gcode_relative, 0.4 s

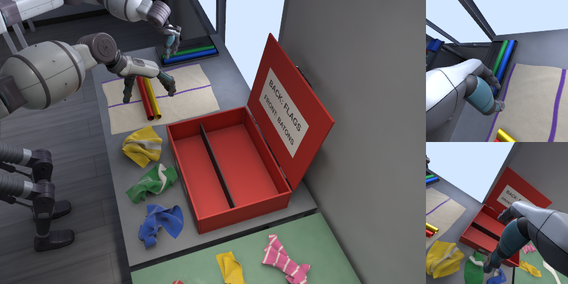R 666 -335 405, 0 0 -100, 100 0 0, 119, tips 21 -14 152, 30 130 154, 6 130 155. L 852 203 126, -23 -13 -97, -62 -75 24, 36, tips 22 -29 154, 30 -86 155, 6 -86 154. Base. Camera 584 -1239 1254, 20 59 -78, 95 -32 0

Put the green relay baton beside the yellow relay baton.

T2 G91 G1 X41.2 Y42.3 Z-6.8 A2.8 B-3.5 C14.5 S36.8
